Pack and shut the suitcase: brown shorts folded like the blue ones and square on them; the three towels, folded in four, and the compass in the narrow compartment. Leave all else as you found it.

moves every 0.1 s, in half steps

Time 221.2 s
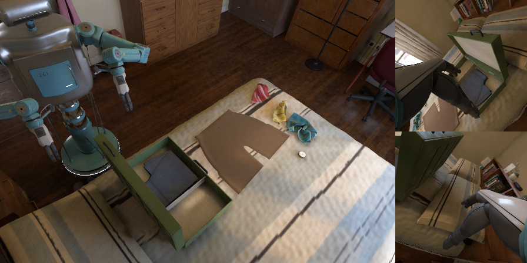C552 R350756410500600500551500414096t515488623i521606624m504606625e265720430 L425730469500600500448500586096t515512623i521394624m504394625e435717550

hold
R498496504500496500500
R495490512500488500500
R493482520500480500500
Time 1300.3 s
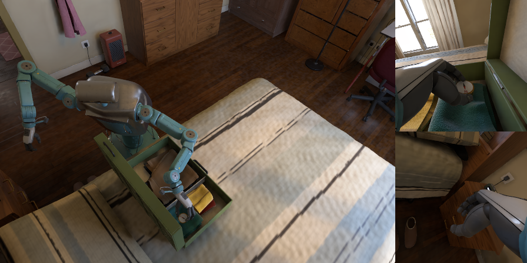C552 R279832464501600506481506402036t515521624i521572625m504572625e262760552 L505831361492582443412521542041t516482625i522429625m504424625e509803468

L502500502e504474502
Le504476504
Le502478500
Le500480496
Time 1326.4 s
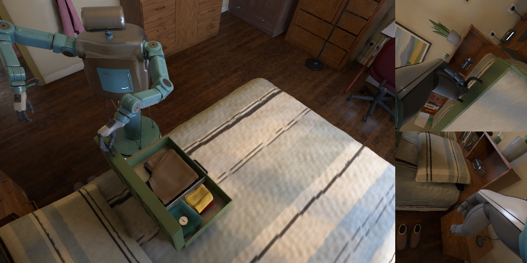C552 R298763466499600507501507400036t515521624i521572625m504572625e263697549 L417735403491592461570534563000t515462624i520449624m504447625e470728493

L513492511
L521490519498498504500
L529488525
L531490528498500504500
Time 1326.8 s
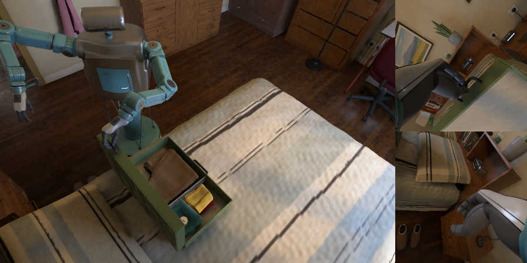C552 R298764466500600507501507400036t515521624i521572625m504572625e263697550 L421735406489591460569536563000t515462624i520449624m504446625e475730495

L531490528498500504500
L531490528498500504500
L531492528498500502500
L531492528498500502500
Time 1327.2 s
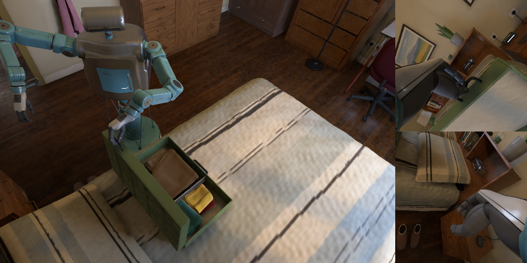C552 R298764466500600507501507400036t515521624i521572625m504572625e263697550 L426734411487590458568539562000t515462624i520449624m504446625e483733498

L531494528498498504500
L531494528498498504500
L533494528498500504500i500508497m500508496
L533496528
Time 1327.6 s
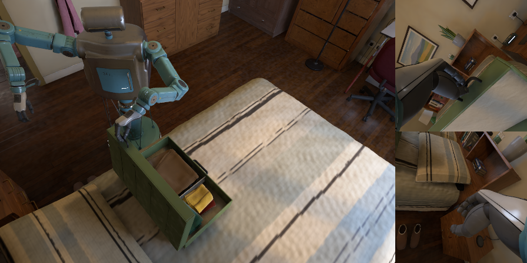C552 R298764466500600507501507400036t515521624i521572625m504572625e263697550 L431734416485589456567542561000t515462624i520448624m504446625e490737503

L531496528498500502500
L531498528498500502500
L531498528498500504500
L533500528498498504500
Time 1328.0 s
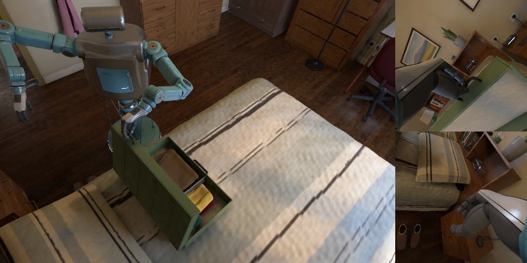C552 R298764466500600507501507400036t515521624i521572625m504572625e263697550 L437735421483587454566545560000t515462624i521448625m503447625e496739507

L533500528498498504500
L531500528498500502500
L531502528498500502500
L531502528498500504500
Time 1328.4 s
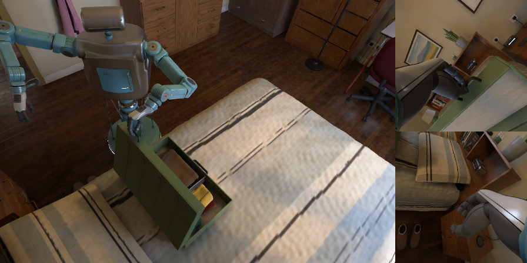C552 R298764466500600507501507400036t515521624i521572625m504572625e263697550 L443736426481586453565547559000t516462624i521449625m503447625e502742513

L531504528
L527502523498498502500
L521500519t500483494
hold
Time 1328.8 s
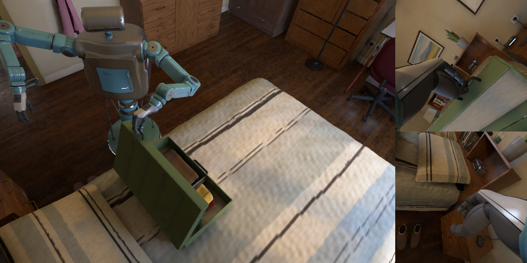C552 R298764466500600507501507400036t515521624i521572625m504572625e263697550 L447737430480585451564549559000t515462624i521449625m503447625e507743519

L508496506
hold
hold
L510498508500500502500
L517502515e517496519
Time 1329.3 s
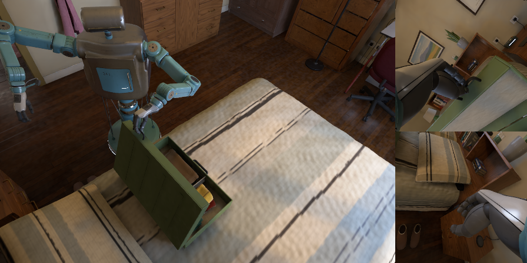C552 R298764466499600507501507400036t515521624i521572625m504572625e263697550 L448738431479585451564550558000t515462624i521449625m503447625e507743519

L523506521498500502500e523496529
L529508523
L529510525498500502500
L531512526498500504500
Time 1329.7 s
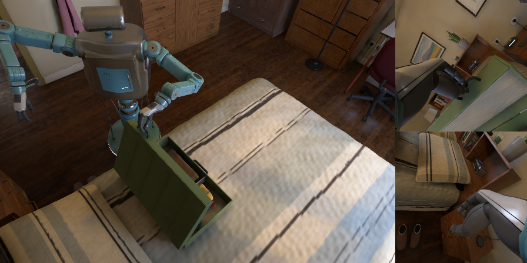C552 R298764466500600507501507400036t515521624i521572625m504572625e263697549 L452740435478583449564552557000t515461624i521449625m503447625e512743526

L531512526
L531512526498498502500
L529512525498498502500t500483493m502509495
L529514525498500504500
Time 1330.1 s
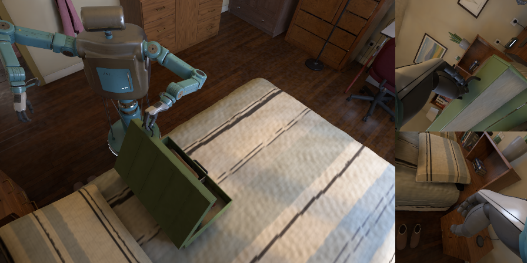C552 R298764466500600507501507400036t515521624i521572625m504572625e263697549 L458743439476582448562554556000t515461624i521449625m504447625e517744534

L529514525
L529514525500500502500
L529514525498498502500
L529514525498498504500
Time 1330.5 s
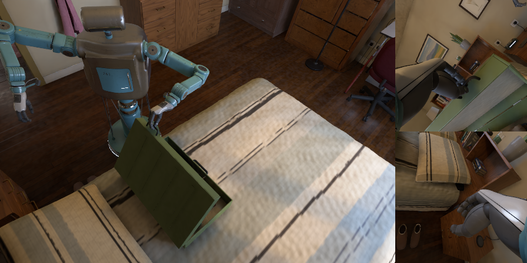C552 R298764466500600507501507400036t515521624i521572625m504572625e263697549 L463746444474580446561557556000t515460624i521449625m505447625e521742542

L529516525498500504500
L527516523498500502500
L527516523498500502500
L527518523498500502500
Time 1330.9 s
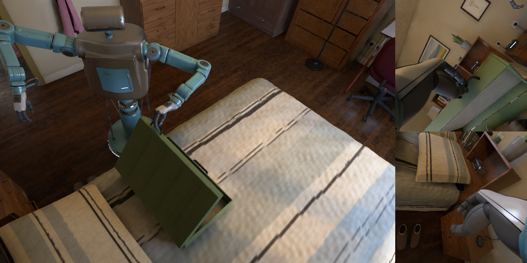C552 R298764466500600507501507400036t515521624i521572625m504572625e263697549 L467750448472579445560559554000t515460624i521449625m505447625e524739550

L527518523498498502500
L527520523498500502500
L527520523498500504500
L527520523
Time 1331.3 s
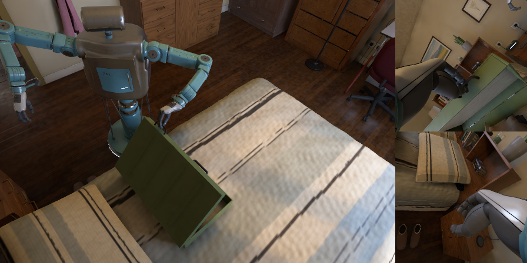C552 R298764466500600507501507400036t515521624i521572625m504572625e263697549 L472755452470577443558562553000t515460624i521449625m505447625e526734557

L523518521498500502500
L521516517498500502500
L521516517
L523520519498498502500
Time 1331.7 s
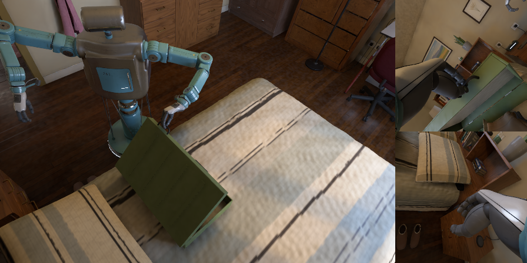C552 R298764466500600507501507400036t515521624i521572625m504572625e263697549 L476759456469576442558563552000t515460624i521448625m505447625e526735562

L525522521498498504500
L525524521498500504500
L523522519498500502500
L523524519498500502500
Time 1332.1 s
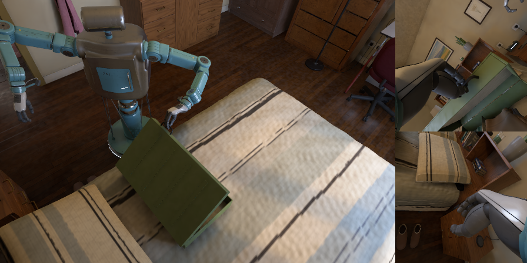C552 R298764466500600507501507400036t515521624i521572625m504572625e263697549 L479764459468574441556566551000t515460624i521448625m505447625e524745568

L521522519
L519518517500500502500
L513512513500500502500
L510504508
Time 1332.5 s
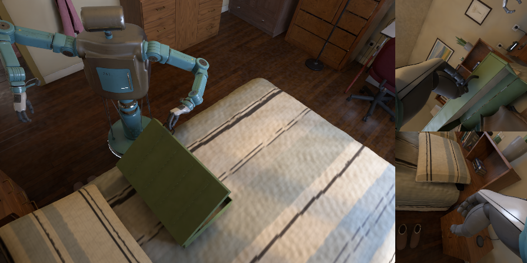C552 R298764466500600507501507400036t515521624i521572625m504572625e263697549 L482768461466573440555567550000t515460624i521449625m505447625e522751571

hold
hold
L508504506500498500500e500500508
L512510509498498500500e497508512
L515518513498498502500t500485494i500507497e491520516
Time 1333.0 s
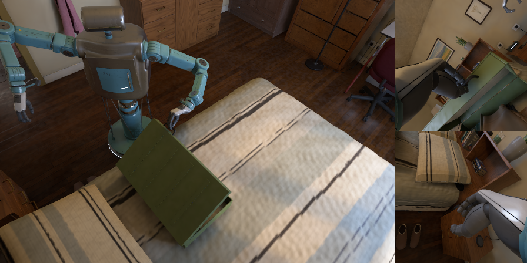C552 R298764466499600507501507400036t515521624i521572625m504572625e263697549 L482768462467572440555567550000t515460624i521449625m505447625e522752572

L517524515e487526517
L519526517498500502500e485528517
L519526517498500504500
L517526517498500504500i499506498m500510495
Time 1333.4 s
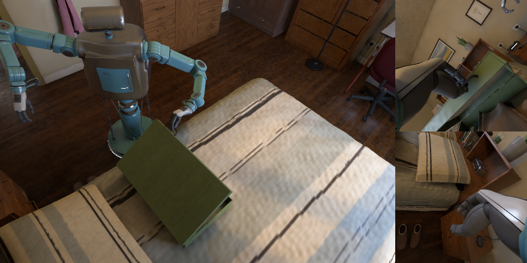C552 R298764466499600507501507400036t515521624i521572625m504572625e263697549 L485774464465570438553569549000t515459623i522449624m505447625e519759575

L517526517
L517528517498500502500
L517528515
L517528515498500504500t501487495i499508497
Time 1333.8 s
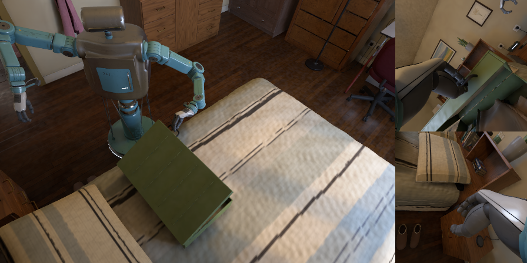C552 R298764466500600507501507400036t515521624i521572625m504572625e263697549 L488780467464569437552571547000t515458623i522448625m505448625e515764578

L517528515
L517528515
L515528515498500502500
L515530515498500504500e486516509
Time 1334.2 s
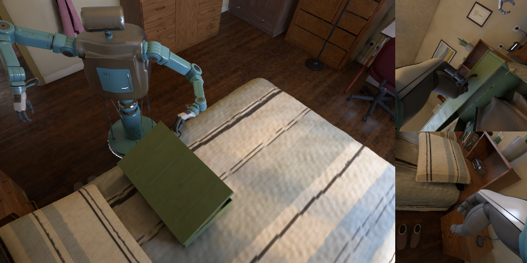C552 R298764466500600507501507400036t515521624i521572625m504572625e263697550 L490785469463567436551572546000t515458623i522448625m505448625e511769579

L515530515498498504500
L515530515
L515530515500500504500
L515530513498500504500
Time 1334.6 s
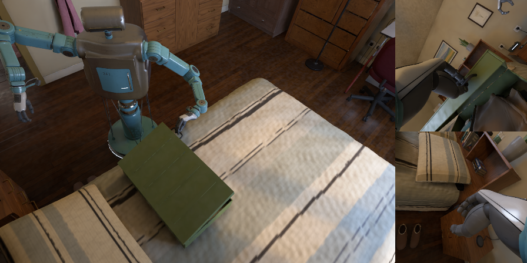C552 R298764466500600507501507400036t515521624i521572625m504572625e263697549 L492791471462565434550574545000t515458623i522449625m505448625e508773580

L513532513
L513532513498500502500
L513532513
L513532513498500504500
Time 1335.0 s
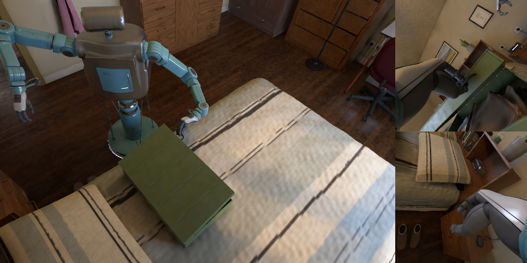C552 R298764466499600507501507400036t515521624i521572625m504572625e263697549 L494798473460563433548576543000t515458623i522449625m505448625e505777579

L511532511
L511532511e492508498
L511532511498500502500e494506498
L511534511498500504500t502488496i498508497
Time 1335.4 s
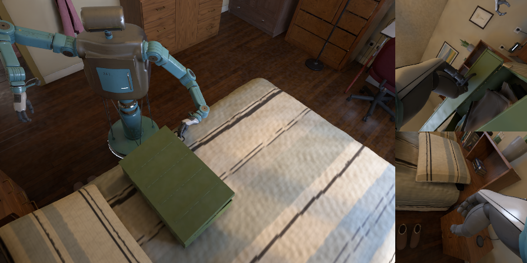C552 R298764466499600507501507400036t515521624i521572625m504572625e263697549 L496803474459562432547577542000t516458623i522448625m505448625e502779578

L511534511
L509534510500498502500
L510532508498498504500i499510496
L508528508
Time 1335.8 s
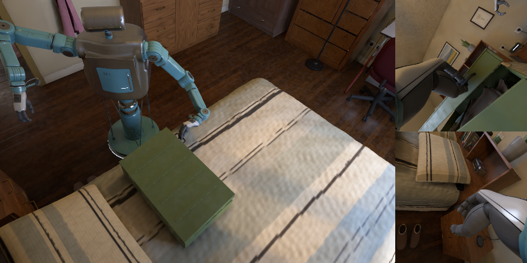C552 R298764466499600507501507400036t515521624i521572625m504572625e263697549 L497811475458559431545580541000t516458623i522448625m505448625e500782576

L508522506500500502500
L506512506
hold
hold
L504504506
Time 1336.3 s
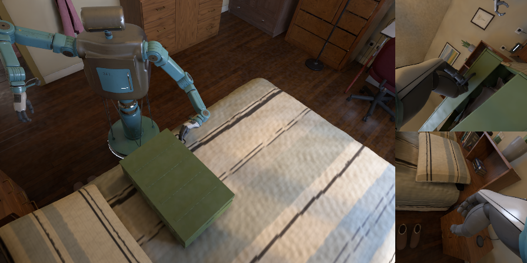C552 R298764466499600507501507400036t515521624i521572625m504572625e263697549 L497813475457558431544580540000t516458623i522449625m505448625e499783574

L504508506
L506510506
L506510506
L504508506
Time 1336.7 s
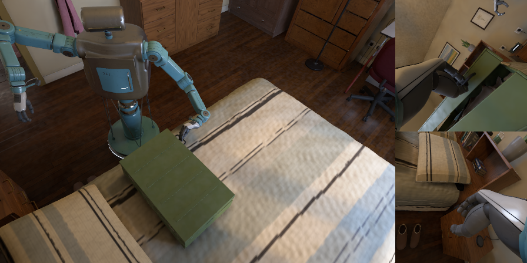C552 R298764466500600507501507400036t515521624i521572625m504572625e263697550 L498814475457558431544580540000t516458624i522449625m505448625e498783574

L504508506
L504510506
L504510506
L504510506
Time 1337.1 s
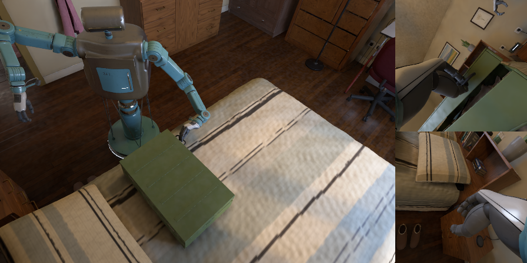C552 R298764466499600507501507400036t515521624i521572625m504572625e263697549 L498816476458558431544580540000t516458624i522449625m505448625e498784573

L504510506500500502500
L504510506
L504508506
L504508506
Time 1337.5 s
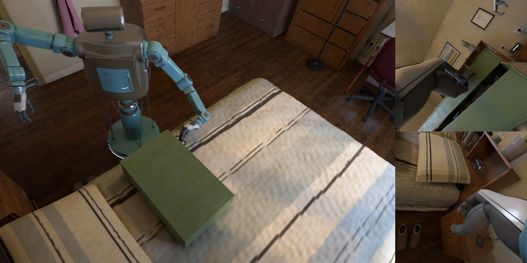C552 R298764466499600507501507400036t515521624i521572625m504572625e263697549 L498817476457557430543581540000t516458624i522449625m505448625e497784572

L504510506500500500500
L504510506
L504510506
L504508506
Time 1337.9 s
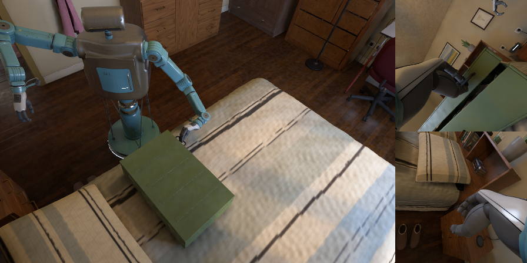C552 R298764466499600507501507400036t515521624i521572625m504572625e263697549 L498818476457557430543581540000t516458624i522449625m505448625e497785571

L504510506500500502500
L504510506
L504510506
L504510506
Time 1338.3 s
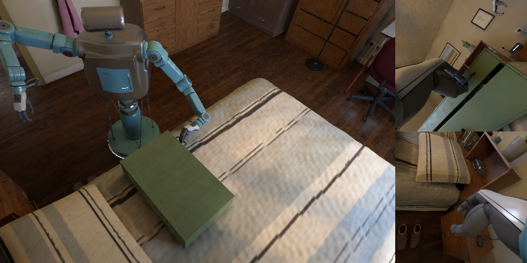C552 R298764466499600507501507400036t515521624i521572625m504572625e263697549 L498820476457556430543582539000t516458624i522449625m505448625e496785570

L504510506500500500500
L504508506
L504508506
L504510508
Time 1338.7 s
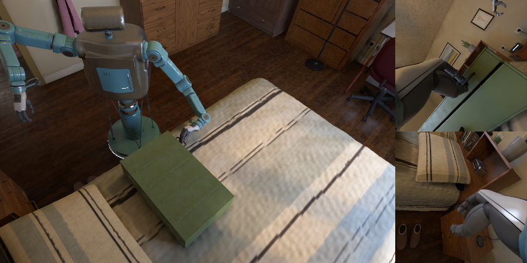C552 R298764466499600507501507400036t515521624i521572625m504572625e263697549 L498821476457556430543582539000t516458624i522449625m505448625e496785569

L504510508500500502500
L504510506
L504510506
L504510506t503487495m500509495
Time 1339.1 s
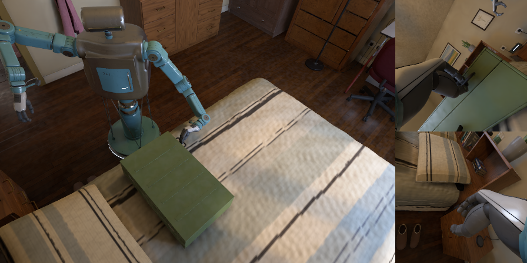C552 R298764466499600507501507400036t515521624i521572625m504572625e263697549 L498823476456555429542582538000t516458623i522449625m505448625e496786568

L504510506
L504510506
hold
Lt501486494m501508496
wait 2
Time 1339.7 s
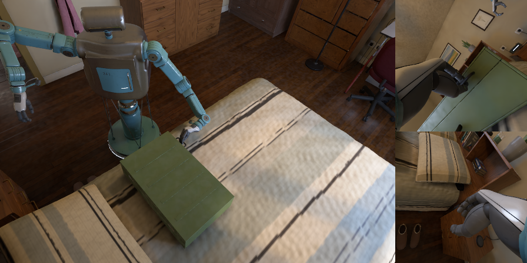C552 R298764466500600507501507400036t515521624i521572625m504572625e263697549 L498823476456555429542582538000t516456623i522448625m505448625e495786567

L500500500500500500500
hold
hold
hold
L500500500t502486494
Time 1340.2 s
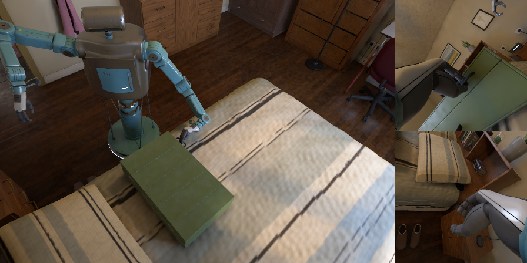C552 R298763466499600507501507400036t515521624i521572625m504572625e263697549 L498823476456555429542582538000t516456623i522448625m505450624e495786567

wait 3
L500500500t502487494i498509496
Lm499506497
hold
Lt501488494
Lt501491495i499506497m501504498
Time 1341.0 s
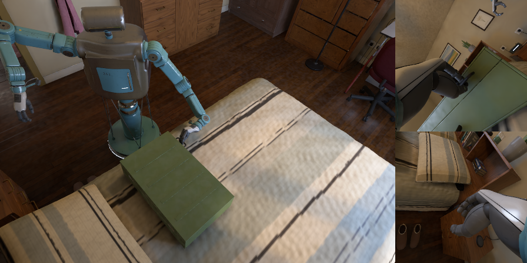C552 R298763466499600507501507400036t515521624i521572625m504572625e263697550 L498823476456555429542582538000t515457622i522449625m503450624e495786567

L504504504t500498498i500501499m501501499
L506506508t500502500i501497501m500499500
L506506508t499504500i501497501m500499500
Li501497500m500500499
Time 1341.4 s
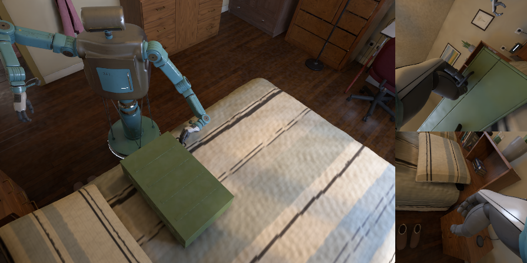C552 R298764466499600507501507400036t515521624i521572625m504572625e263697550 L498824476456555429542582538000t515458622i523445626m504446626e495786567

Lt500504501i500498500m500500499
Lt500505501i500495500m500496499
Lt500512502i500489500m500487500
Lt500512502i499489500m501486499
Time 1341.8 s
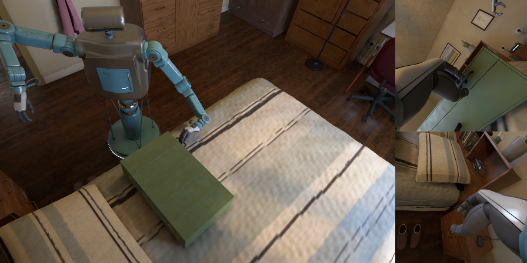C552 R298763466499600507501507400036t515521624i521572625m504572625e263697549 L499824477456555429542582538016t514468623i523437626m504437625e495786567

Lm501488499
Li499497500m500497500
Lt501501500i499500499m500501500
Li499501500m500503501
